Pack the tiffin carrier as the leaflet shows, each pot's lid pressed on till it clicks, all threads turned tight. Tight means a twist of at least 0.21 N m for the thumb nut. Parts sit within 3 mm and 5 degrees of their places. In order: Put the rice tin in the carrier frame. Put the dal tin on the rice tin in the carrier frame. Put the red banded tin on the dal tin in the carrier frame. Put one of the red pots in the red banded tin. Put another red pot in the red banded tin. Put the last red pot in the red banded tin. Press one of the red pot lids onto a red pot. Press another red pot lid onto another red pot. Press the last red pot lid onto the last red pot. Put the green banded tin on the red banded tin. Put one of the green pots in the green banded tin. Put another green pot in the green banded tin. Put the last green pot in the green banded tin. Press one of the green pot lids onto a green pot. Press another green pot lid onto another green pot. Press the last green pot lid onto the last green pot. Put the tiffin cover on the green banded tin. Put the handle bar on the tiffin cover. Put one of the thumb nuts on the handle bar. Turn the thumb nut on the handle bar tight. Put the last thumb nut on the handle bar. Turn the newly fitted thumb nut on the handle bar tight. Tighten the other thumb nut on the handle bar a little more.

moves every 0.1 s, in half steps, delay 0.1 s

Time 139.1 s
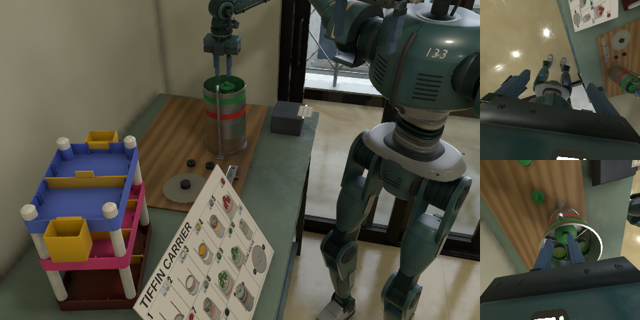C536 R479660588500600501597500475028e545594624 L555582458500600500435500576110e624544436

R448520582504522500500
R467550587504524500500
R486572589506526499500
R500584586506528499500e493514499
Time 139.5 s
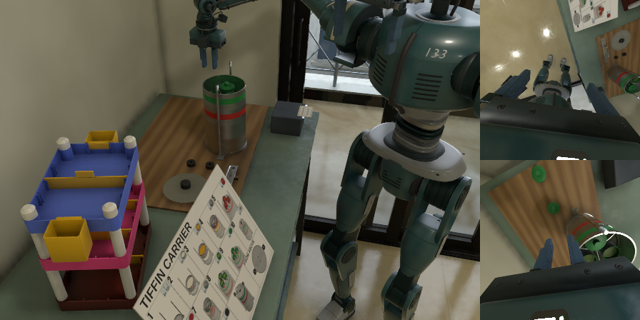C536 R468663603502600502592499460028e539595622 L554582458500600500435500576110e624544436

R509588581506528499500e491518500
R512590579504526500500
R516590578504524500500
R518590577504520498500
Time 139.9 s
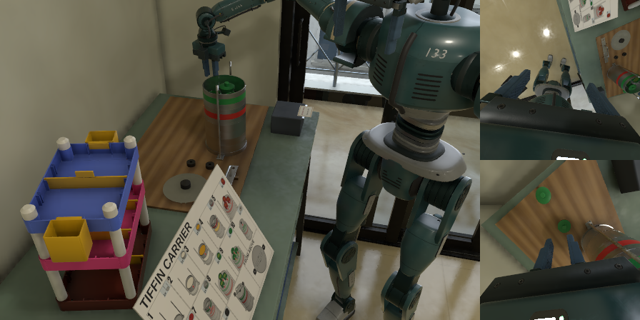C536 R469681620504600505582500442028e537599622 L554582458500600500435500576110e624544436

R519588576504516498500
R520588573
R519578567
R514560553
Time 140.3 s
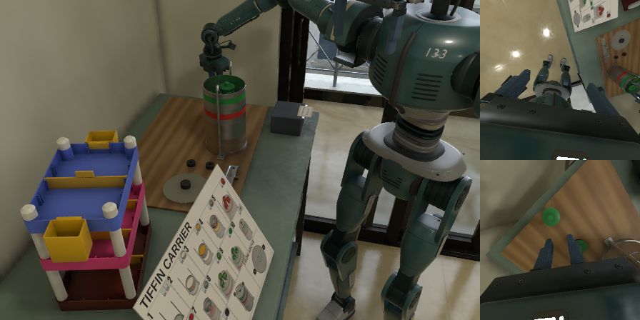C536 R473700636506600506574499433028e531604619 L554582458500600500435500576110e624544436

R509538534
R503518514
R500504504
hold
